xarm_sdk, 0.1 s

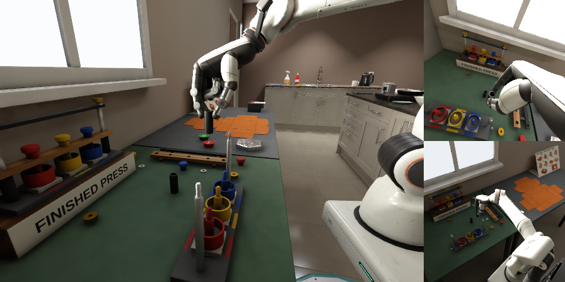R 537 -65 237, 12 32 -94, 94 -33 1, 6, tips 21 48 176, 22 85 178, 10 64 89, -15 60 80, -31 60 73. Base. Camera 509 453 337, 4 -94 -33, -100 -4 0
arm.set_servo_cartesian([537.4, -64.7, 237.5, 179.2, -20.0, 70.9])
arm.set_gripper_position(34)
arm.move_thumb(21.1, 47.8, 176.3)
arm.move_index(22.1, 85.4, 177.6)
arm.move_middle(9.5, 63.8, 88.6)
arm.move_ring(-14.5, 60.1, 80.0)
arm.move_little(-31.3, 59.5, 72.6)
base.move(0.0, 0.0, 0.0)

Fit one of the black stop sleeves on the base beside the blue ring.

arm.set_servo_cartesian([499.4, -74.1, 253.7, 180.0, -20.0, 76.2])
arm.set_gripper_position(0)
arm.move_thumb(23.1, 59.8, 172.8)
arm.move_index(23.9, 73.6, 174.0)
arm.move_middle(9.4, 63.2, 89.2)
arm.move_ring(-14.8, 60.5, 79.9)
arm.move_little(-30.5, 59.0, 72.8)
base.move(0.0, 0.1, 0.0)
